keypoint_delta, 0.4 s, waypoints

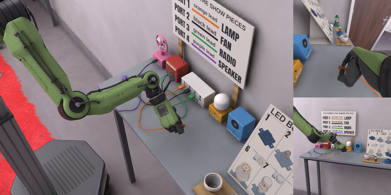R 42 1084 822, 44 89 6, 13 0 -99, 0, tips 18 35 106, 19 56 108, 6 45 63, -10 43 56. Base. Camera 1127, -6 74 67, 100 8 0

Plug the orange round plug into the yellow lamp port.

R506500503499500502499500511t501507498i501494496m500500499r500501499 B500500500
